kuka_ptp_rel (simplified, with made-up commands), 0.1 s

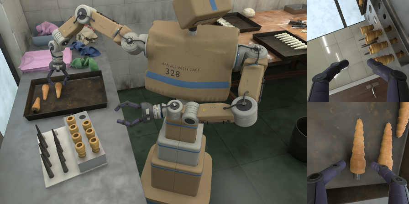R joints 42 120 -104 75 -19 33 128, 27 -778 51, 19 -12 -97, 50 -84 20, 50, tips 0 -34 146, 0 33 147. L joints 75 -1 -105 93 13 -20 58, 359 -244 201, 26 -96 -11, 25 18 -95, 38, tips 0 27 146, 0 -27 147. Torso joints 495. Base. Camera 1025 70 863, -75 -19 -63, -24 97 0

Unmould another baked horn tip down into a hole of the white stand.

R: PTP_REL {A1 0.92, A2 -1.09, A3 -1.16, A4 -0.77, A5 0.44, A6 -0.39, A7 0.15}
R: GRIP(50.3)
L: GRIP(38.0)
